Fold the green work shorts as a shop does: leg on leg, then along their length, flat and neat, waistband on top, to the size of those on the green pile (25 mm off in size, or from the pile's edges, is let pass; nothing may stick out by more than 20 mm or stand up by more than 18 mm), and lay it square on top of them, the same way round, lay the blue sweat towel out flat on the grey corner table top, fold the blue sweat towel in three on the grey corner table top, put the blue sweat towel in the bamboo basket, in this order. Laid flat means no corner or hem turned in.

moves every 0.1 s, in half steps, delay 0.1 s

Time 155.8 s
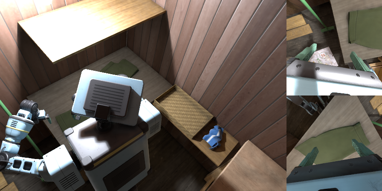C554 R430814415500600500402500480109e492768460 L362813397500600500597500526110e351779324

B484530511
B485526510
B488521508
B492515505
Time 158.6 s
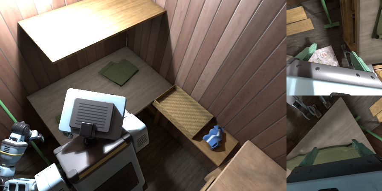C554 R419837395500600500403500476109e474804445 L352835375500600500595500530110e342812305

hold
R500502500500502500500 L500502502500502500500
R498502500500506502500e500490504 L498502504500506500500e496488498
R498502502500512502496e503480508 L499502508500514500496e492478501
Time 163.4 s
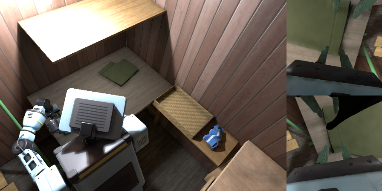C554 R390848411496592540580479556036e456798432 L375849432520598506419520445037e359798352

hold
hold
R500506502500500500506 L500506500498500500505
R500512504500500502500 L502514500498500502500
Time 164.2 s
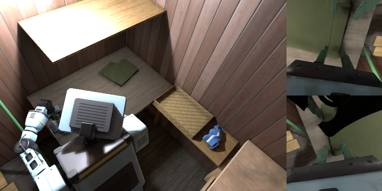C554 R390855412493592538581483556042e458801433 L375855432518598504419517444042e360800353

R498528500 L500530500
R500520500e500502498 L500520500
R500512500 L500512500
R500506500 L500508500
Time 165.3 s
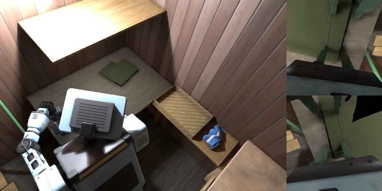C554 R390861412492593537581485556042e459804433 L375861432516599504418515444041e362803354

R502506504 L502506502500500498500
R504504506502500496491 L506506504502500496490
R509504507504500494500 L506506504504500494500
R506504506506500494490 L508504505504500494490
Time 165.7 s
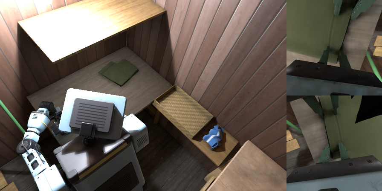C554 R390861412493592538581483556028e459804433 L376861433517598505419517444030e363803353

R508504505506500494490 L510504505504500494500
R508502505504500494493 L508504505504500494492
R506502506502500494500 L506504504504500494500
R504504504502500496500 L502504504
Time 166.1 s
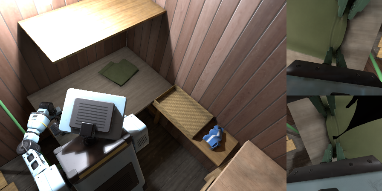C554 R392860413497591541580478556013e458803432 L378861434522597507419522445013e362804353

L502504502502500498500
hold
hold
R502504500500500498494 L500504502500500500495
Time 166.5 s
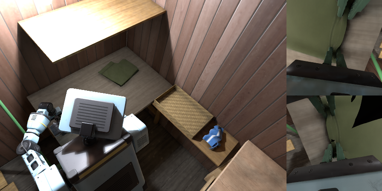C554 R392860414498591541580476556013e458803432 L378861434523597509420524445013e362805352

hold
hold
hold
R502504500500500500495 L498506500498500500494
hold
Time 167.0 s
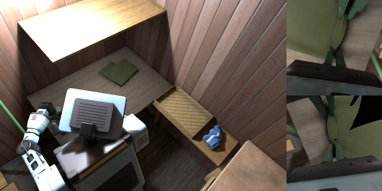C554 R392860414499591542580476555010e458803431 L378861434523597509420524445011e362805352

hold
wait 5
R502498502 L500500500
R502492502 L500492502
R504480504498500500500 L502480504
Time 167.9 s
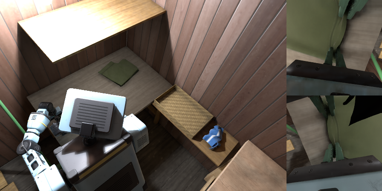C554 R392860414498591542580476555009e458803432 L378860434523597508420524445010e362804353

R508466505498500502500 L506468506498498502500
R510456505498500504500 L509458507498498504500
R511450507e512474521 L511452507498500504500
R513450509496500504500e512460525 L513450507496500504500e503466516
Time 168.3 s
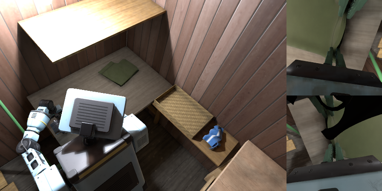C554 R394853415497591541580478556009e460801435 L379854435522597507420522444010e362801354

R515450509494502504500e516454529 L515450509494500506500
R517452509494500506500e520460529 L517452511494500506500
R517454511494500506500e524460528 L517454511495500508500
R517454513494500506500e526456528 L517454513495500508500
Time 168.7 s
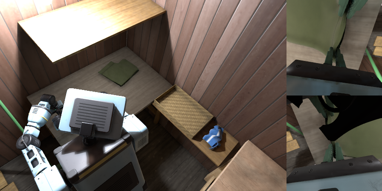C554 R397842417493592538581483556009e463792441 L382843437518598504419517444010e364794358

R519454513495500508500e530464528 L519454515495500508500
R521456515495500508500e534478526 L521454515495500508500
R521454517494500506500e534482524 L521454515495500508500
R523456516494500506500e536482523 L523458516495500508500
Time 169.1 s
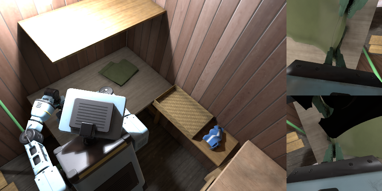C554 R401832420487593534582490557009e470784447 L387833440511599500418509443010e370787364

R523460514494500506500 L523460516495500508500
R521462515494500506500 L521462517497500508500
R519470515494500506500 L519470513496500506500
R515480511 L515478509496500504500
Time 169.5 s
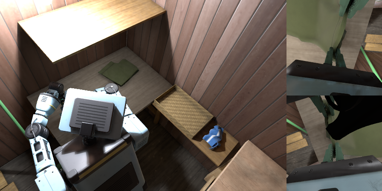C554 R406823423483594530582497557009e477781451 L392824444505600496418502443010e378780370

R508488505498500502500 L508486505
R502494502 L502494502
R500498500
hold
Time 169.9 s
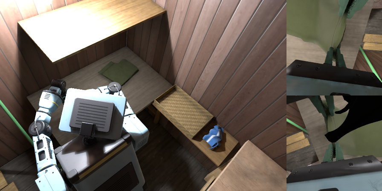C554 R408820424480594528582500557009e481780453 L394820445504600495418500443010e382777372

hold
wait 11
B500498500
B500495500
B499491500
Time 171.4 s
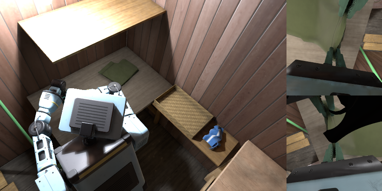C554 R408820425480594528582500557009e481780453 L394821445504600495418500443010e382777372

L502500502 B499487500
B499482500
B498479500
B498476500
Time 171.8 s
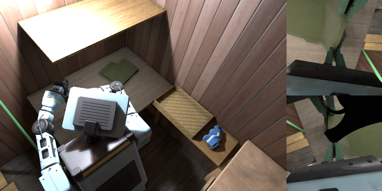C554 R413820428480594528582500557009e486780457 L399821448504600495418500443010e387777376

B498473499
B497470499
B497468500
B497466500
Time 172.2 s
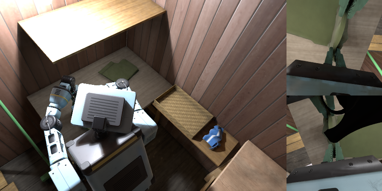C554 R423820435480594528582500557009e496780463 L409821455504600495418500443010e397777382

B497464500
B497463499
B497463499
B497463500
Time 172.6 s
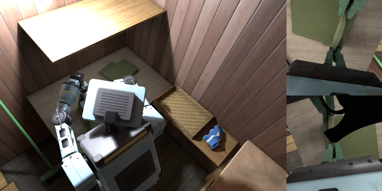C554 R436820444480594528582500557009e509780472 L422821464504600495418500443010e410777392

B497463500
B497464500
B497465499
B497467499
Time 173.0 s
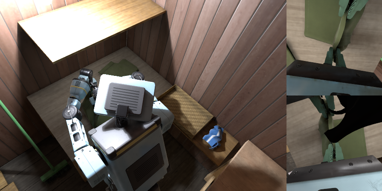C554 R449820453480594528582500557009e522780482 L435821474504600495418500443010e423777401

B497469500
B498471500
B498474500
B498478500
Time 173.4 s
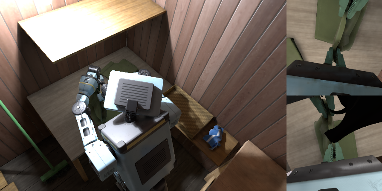C554 R461820461480594528582500557009e534780490 L447821482504600495418500443010e435777409

B499482500
B499485500
B499489500
B499493500
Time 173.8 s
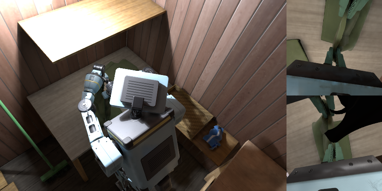C554 R468820466480594528582500557009e541780494 L454821487504600495418500443010e442777414

hold
hold
hold
hold
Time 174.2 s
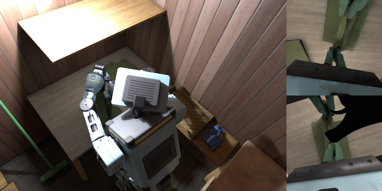C554 R470820467480594528582500557009e543780495 L456821487504600495418500443010e444777415

hold
hold
hold
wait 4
R500500498 L498500496 B501500499
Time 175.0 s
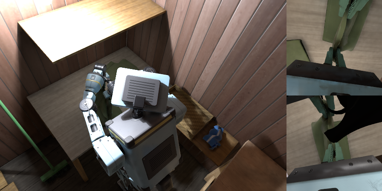C554 R470820467480594528582500557009e543780495 L456821488504600495418500443010e443777415

R497500492500498500500 L495500492500498500500 B502500497
R493500486 L493500488 B503499495
R493500482500496500500 L489500481500496500500 B504499492
R492500478500496500500 L488500475500496500500 B506499489
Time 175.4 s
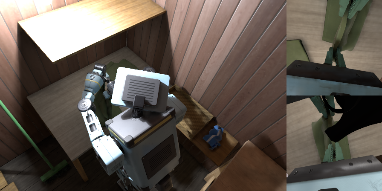C554 R469820467480594528582500557009e542780495 L456821487504600495418500443010e441778415

R488500475500494500500 L484500471500494500500 B508498487
R486500469500494500500 L482500467500494500500 B509497485
R486500467500494500500 L479500463498494500500 B510497483
R485500461500492500500 L479500457498492500500 B510498481
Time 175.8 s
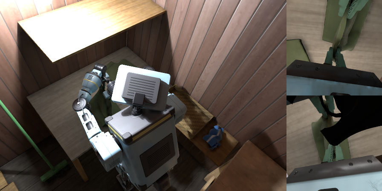C554 R469820467481594529582500557009e542780496 L455821487503600495418500443010e433780417

R483500459498492500500 L477500454500492498500 B511497480
R481500455498492500500 L476500452500492498500 B512497479
R483500455500490500500 L476500452498492500500 B513497478
R483500455500490500500 L474500450498490500500 B513497477
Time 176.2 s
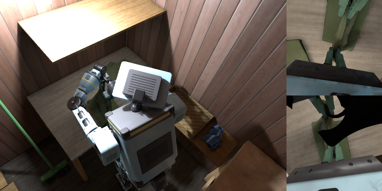C554 R469820467481594528582500557009e541780497 L456821487504600495418500443010e423783421

R481500453500492500500 L474500450500490500500e455504461 B513496477
R481500453500492500500 L474500450500492500500 B512496477
R483500455500490500500e469492482 L476498452498492500500 B512497478
R483500457500492500500 L476500452498492500500 B512497479
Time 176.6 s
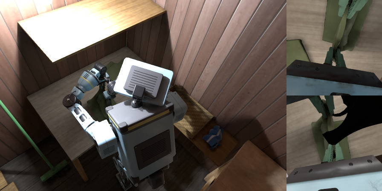C554 R470820467481594529582500557009e540780498 L456821487504600495417500443010e415785426

R483500459500492500500 L477500456500492500500 B512497480
R485500463500492500500 L479500457500492500500 B511497481
R488498467500494500500 L481500461498494500500 B510497483
R488498469498494500500 L483500465498494500500 B509498484
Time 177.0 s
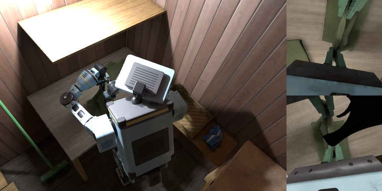C554 R470820467481594529582500557009e539779500 L456821487504600495418500443010e408787432

R488500473500494500500 L486498471500494500500 B507498486
R490500477500496500500 L486500477500496500500 B506498489
R493498482500496502500 L491500481500496500500 B505499492
R495500488 L493500486 B504499494
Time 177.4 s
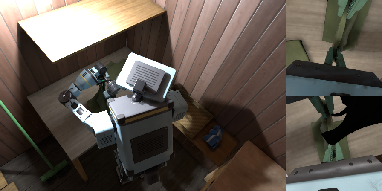C554 R470820467481594528583500556009e539779500 L456821488503600495417500444010e405788435

R497502492 B502500496
hold
L500498498
hold
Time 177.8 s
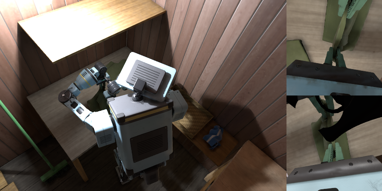C554 R470820467480594529583500556009e539780500 L456821488504600494417500444010e404788436

hold
hold
R502496502498500500500e504490502 L502496502
R504490504496500500500e508480505 L504490504500500502500e502480506
R509482507494500500500e517472511 L509482507498500504500e505462512
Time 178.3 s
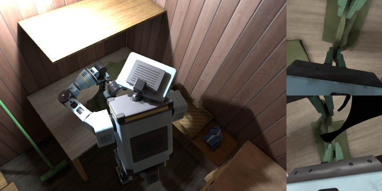C554 R470820467480594528583501556009e540779501 L456820488504600495417500444010e404788436

R515476509490498499500e523478514 L513474511498500506500e511454517
R521472515484498499500 L519470517499498508500e522448526
R528478520482498501500 L526478520497498510500e528450528
R530498524486500503500 L528498522497500510500e534460532
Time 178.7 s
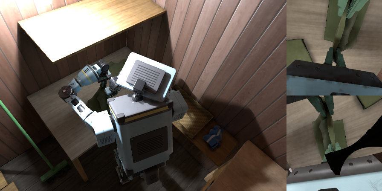C554 R473815469480596520582505557009e545775504 L459815490499600493418495443010e407779440

R528518522492500505500 L528518522497500508500e534470530
R525532518494500506500 L525532518496500506500e532480526
R521534517496500506500 L523534516496500506500
R521538515496500506500 L521538515496500506500
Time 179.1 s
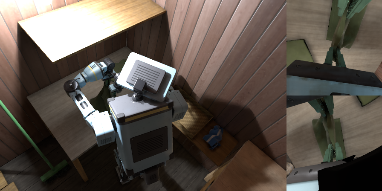C554 R479817474477596513582512556009e556779508 L465818495492599490418488444010e414772447

R521540513496500506500 L519540513496500506500
R521540513496500506500 L519538515496500506500
R519540513496500504500 L521540513496500504500
R519538513496500504500e538544503 L521540513498500504500
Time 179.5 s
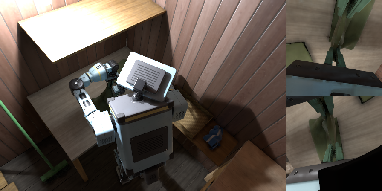C554 R484826477472596510581517556009e565787510 L469827498488598487419482444010e421775452

R521538515496500506500e542546501 L519538515496500506500
R521538515494500506500 L521536515496500506500
R521536515494500506500 L523536516496500506500e537510519
R521536515496500506500 L521538515496500506500
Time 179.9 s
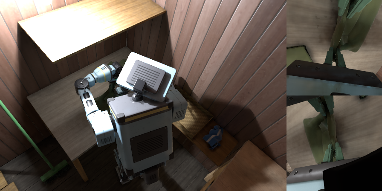C554 R488835480468595507580522555009e574795511 L474835501484597484420477445010e428779456

R521536515496500506500 L521538515496500506500
R521538515494500506500 L521540515496500506500
R519540515495502508500 L519538515496500506500
R517540513495500508500 L517540513497500508500
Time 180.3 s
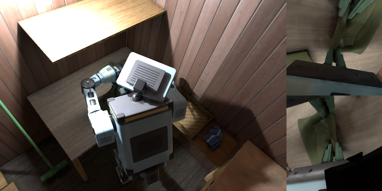C554 R493843484464593504579528555009e584802510 L479844504479596481421472445010e437783460

R515540511497500508500 L517540511495500508500
R513536509496500506500 L515538509494500506500
R511532507494500506500 L511532507496500506500
R508522505e522506494 L506522504498500504500
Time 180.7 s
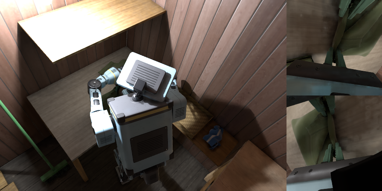C554 R497852486459591501577535554009e593807507 L482853507474594477423465447010e447788462

R504514504498500502500 L504514502
L500506502500500502500
R500502500
L500500500500500500500
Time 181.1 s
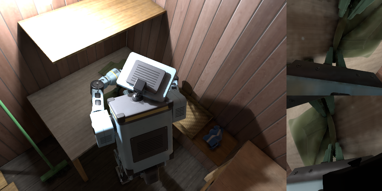C554 R498856487457590499576537553009e596809506 L483856507471593476424463447010e450790463

hold
R500500500500500500514 L500500500500500500515
R500500500500500500510 L500500500500500500510
hold
hold
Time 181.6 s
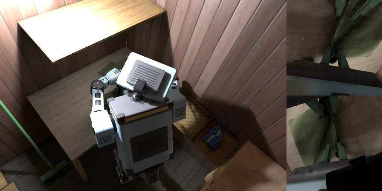C554 R498856487457590499576537553020e596809506 L483856508471593476424463447023e450790463

hold
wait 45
R500500500500500500512 L500500500500500500512
hold
R502500500 L502500500
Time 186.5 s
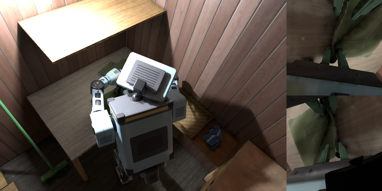C554 R498856487457590499576537553031e596809506 L483856508471593476424463447029e450790463

hold
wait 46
L500502502
R504504504504500496500 L504504504504500496500
R509506507507500491500 L508506505505500490500
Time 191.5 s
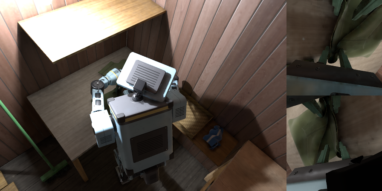C554 R498856487457590499576537553031e597809506 L483856508471593476424463447032e451790463

R511508509509500487500 L511508507509500487500
R515510509509500485500 L515510509511500485500
R519510511511500485500 L519508513509500485500e488500495
R519506515511500485500 L521506515509500485500
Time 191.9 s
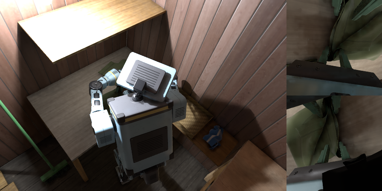C554 R501857489465593505579527555031e594807507 L486858509480596482421473445032e447791462

R521504515509500487500 L521504515509500485500
R521504515507500487500 L521504515509500487500
R521502517507500489500 L521500517507500491500
R523500516505500492500 L523500516505500492500
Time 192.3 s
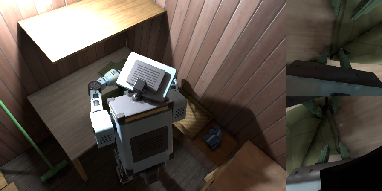C554 R505858492474596512581515556031e593805508 L491859513490599489419485444032e446792462

R523498514504500494500 L523498514504500494500
R519494513504500496500 L521494513504500496500
R517484511504500496500 L517486513504500496500
R513474509502500496500 L513474509504500496500
